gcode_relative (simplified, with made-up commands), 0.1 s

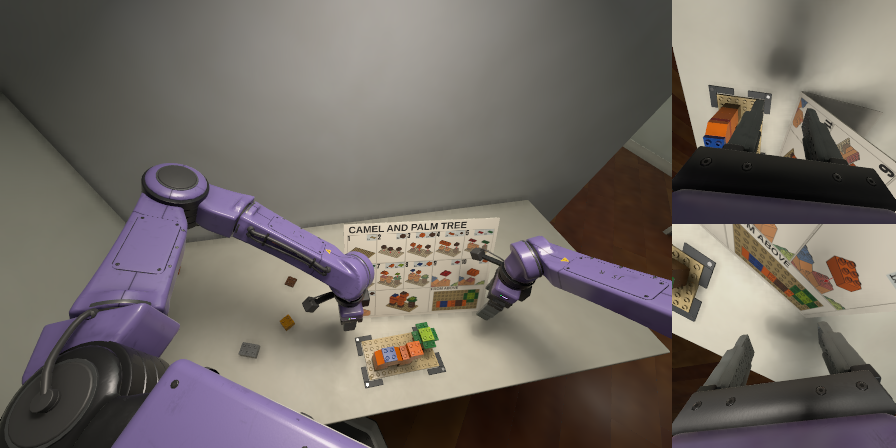R 540 -250 881, 0 0 -100, 97 -25 0, 80. L 367 89 886, 0 -1 -100, 88 48 0, 48. Base. Camera 123 27 1536, 61 23 -76, 35 -93 0

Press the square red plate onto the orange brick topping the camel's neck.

T2 G91 G1 X8.8 Y20.7 Z-4.6
